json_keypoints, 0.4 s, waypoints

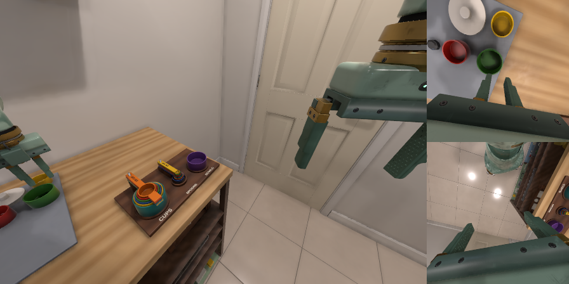R 383 -149 278, 0 0 -100, 0 100 0, 110. L 414 556 97, 0 -1 -100, 89 -45 0, 28. Base. Camera 207 14 412, 82 13 -55, 15 -99 0
{"right": {"points": [383.4, -149.5, 398.3, 383.2, -214.4, 278.2, 383.2, -84.4, 278.3]}, "left": {"points": [413.9, 557.4, 217.4, 435.2, 545.8, 97.5, 392.6, 567.2, 97.3]}, "base": [0.0, 0.0, 0.000]}

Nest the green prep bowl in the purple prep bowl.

{"right": {"points": [383.6, -149.6, 398.1, 383.4, -214.6, 278.2, 383.4, -84.6, 278.1]}, "left": {"points": [399.7, 585.8, 189.4, 420.9, 574.8, 69.4, 378.3, 596.2, 69.4]}, "base": [0.0, -0.1, 0.000]}
